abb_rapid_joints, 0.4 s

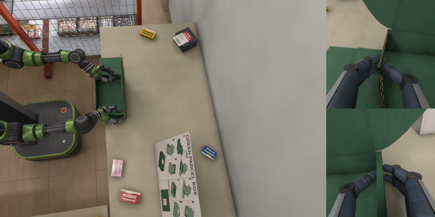R joints -1 3 95 49 -54 58, 664 -150 844, 81 -3 -58, -3 -100 0, 4, tips 0 -10 142, 12 12 145, -12 11 144. L joints -6 0 99 46 -56 64, 634 108 843, 78 -2 -63, -2 -100 0, 0, tips 0 6 145, 12 -7 146, -12 -10 146. Torso joints 597. Base. Camera 749 -535 2103, 12 30 -95, 99 -14 8
T_ROB_R: MoveAbsJ [-0.9,2.9,94.6,49.3,-54.0,57.6], vmax, fine, tool0;
T_ROB_R: g_MoveTo 3.9;
T_ROB_R: Set_thumb [0.0,-9.5,142.3];
T_ROB_R: Set_index [11.5,11.6,144.7];
T_ROB_R: Set_middle [-11.5,11.4,144.4];
T_ROB_L: MoveAbsJ [-5.7,0.3,98.9,45.9,-55.9,63.6], vmax, fine, tool0;
T_ROB_L: g_MoveTo 0.0;
T_ROB_L: Set_thumb [0.0,5.6,144.6];
T_ROB_L: Set_index [11.5,-7.3,146.1];
T_ROB_L: Set_middle [-11.5,-10.0,146.3];
Set_torso [596.7];
Set_base [0.0,0.0,0.0];

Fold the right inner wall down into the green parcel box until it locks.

T_ROB_R: MoveAbsJ [-0.9,3.6,89.8,50.3,-52.8,56.1], vmax, fine, tool0;
T_ROB_R: g_MoveTo 6.6;
T_ROB_R: Set_thumb [0.0,-11.0,142.5];
T_ROB_R: Set_index [11.5,14.0,145.0];
T_ROB_R: Set_middle [-11.5,12.5,144.5];
T_ROB_L: MoveAbsJ [-5.7,0.6,98.8,45.9,-56.0,63.8], vmax, fine, tool0;
T_ROB_L: Set_thumb [0.0,-11.5,135.5];
T_ROB_L: Set_index [11.5,10.0,137.4];
T_ROB_L: Set_middle [-11.5,5.8,139.3];
Set_torso [595.4];
Set_base [-0.1,0.0,0.0];
